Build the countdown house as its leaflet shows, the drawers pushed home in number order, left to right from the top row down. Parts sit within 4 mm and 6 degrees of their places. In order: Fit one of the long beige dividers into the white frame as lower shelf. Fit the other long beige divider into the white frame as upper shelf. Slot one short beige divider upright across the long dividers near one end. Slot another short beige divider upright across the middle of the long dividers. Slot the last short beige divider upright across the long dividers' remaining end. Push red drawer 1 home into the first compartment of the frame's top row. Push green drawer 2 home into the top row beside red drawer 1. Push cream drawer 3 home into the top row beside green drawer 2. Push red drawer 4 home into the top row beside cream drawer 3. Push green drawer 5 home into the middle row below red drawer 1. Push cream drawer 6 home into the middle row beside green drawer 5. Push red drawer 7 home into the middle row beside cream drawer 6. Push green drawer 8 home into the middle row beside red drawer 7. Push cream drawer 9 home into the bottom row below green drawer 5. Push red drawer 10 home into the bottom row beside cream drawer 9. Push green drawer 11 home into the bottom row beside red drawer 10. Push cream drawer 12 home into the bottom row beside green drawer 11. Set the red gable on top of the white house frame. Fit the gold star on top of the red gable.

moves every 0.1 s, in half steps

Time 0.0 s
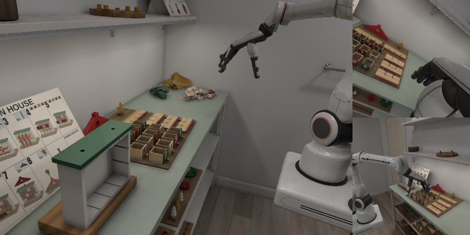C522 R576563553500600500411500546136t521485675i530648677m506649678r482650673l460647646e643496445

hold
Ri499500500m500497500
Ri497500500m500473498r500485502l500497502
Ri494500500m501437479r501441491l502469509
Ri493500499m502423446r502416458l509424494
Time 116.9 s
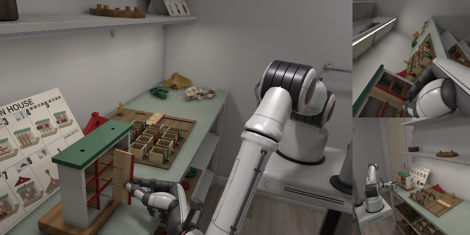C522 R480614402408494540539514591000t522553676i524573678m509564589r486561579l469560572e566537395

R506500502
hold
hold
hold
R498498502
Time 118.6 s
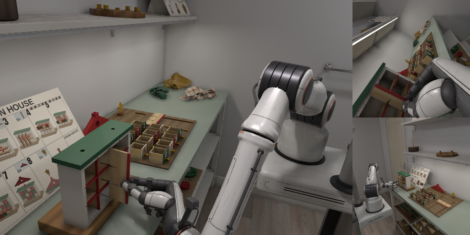C522 R477613403408494539538513592000t522553676i524573678m509564589r486561579l469560572e564537396

hold
hold
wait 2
R504500502
R506500500
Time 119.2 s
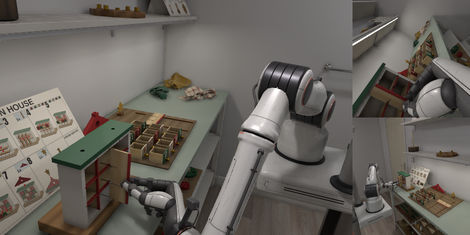C522 R478614403408494539538512592000t522553676i524573678m509564589r486561579l469560572e564538396

R510500500500500502500
R512500500
R512502500502500502500
R510502500502500504500
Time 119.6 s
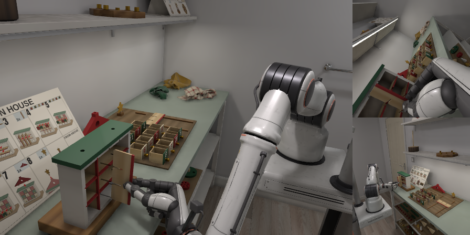C522 R480614402408492539538512592000t522553676i524573678m509564589r486561579l469560572e565538395

hold
hold
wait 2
R500496502500500498500
R500494500498502496500t502518494i503483494
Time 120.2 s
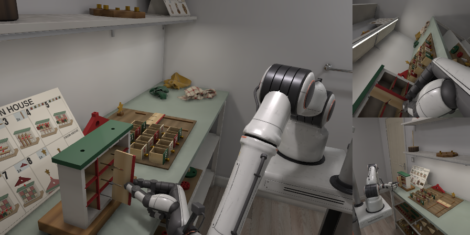C522 R480614402408492539538512592000t522553676i524573678m509564589r486561579l469560572e565538395

R500494500498502496500
hold
hold
R500498504
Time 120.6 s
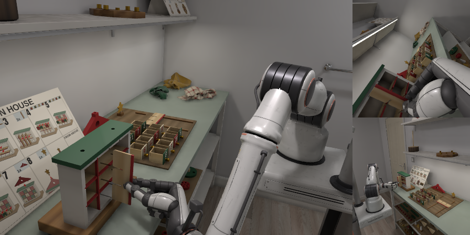C522 R480614402408494540539512591000t522554676i524573678m509564589r486561579l469560572e565538395

R496498504
R492498506
R492498506
R494498504
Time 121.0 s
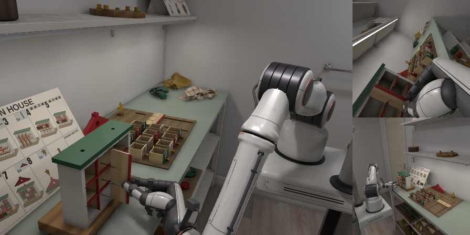C522 R478614403408494540539512591000t522554676i524573678m509564589r486561579l469560572e565538396

R496498504
R496500504
R496502504
R496502504500500498500
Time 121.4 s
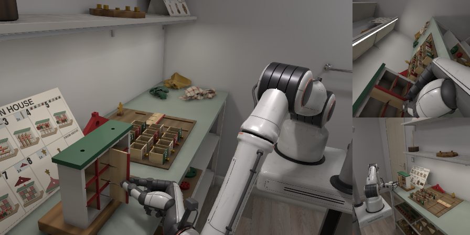C522 R477613403409494540539512591000t522553676i524572678m509564589r486561579l469560572e564538396

R500498502500500500500
R500502502
hold
hold
R498500504
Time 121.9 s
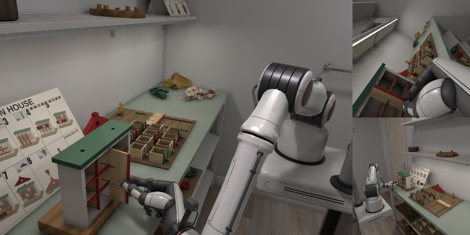C522 R477614403409493540539512591000t522553676i524572678m509564589r486561579l469560572e564538396

hold
hold
R500504504
R502504502
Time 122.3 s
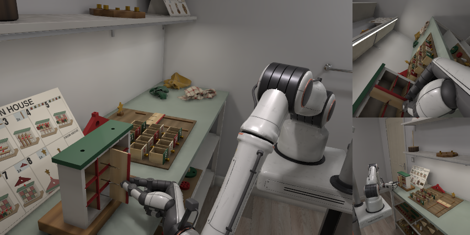C522 R478614403409493540539513591000t522553676i524572678m509564589r486561579l469560572e564538396

R506502502
R510502500500498500500
R510502500500498502500
R510502500498498504500
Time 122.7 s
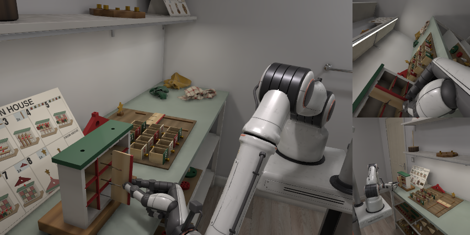C522 R479614402408493539538513592000t522553676i524572678m509564589r486561579l469560572e565538395

hold
hold
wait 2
R500496502
R498494502
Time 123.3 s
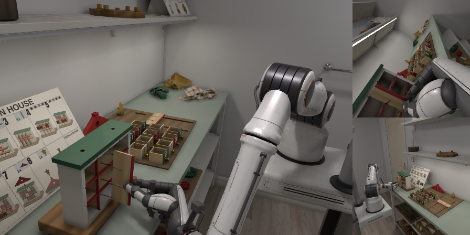C522 R479614402408492539537514592000t522553676i524572678m509564589r486561579l469560572e565538395

R494494504
R492496504t503519494
R494498504
R496498504
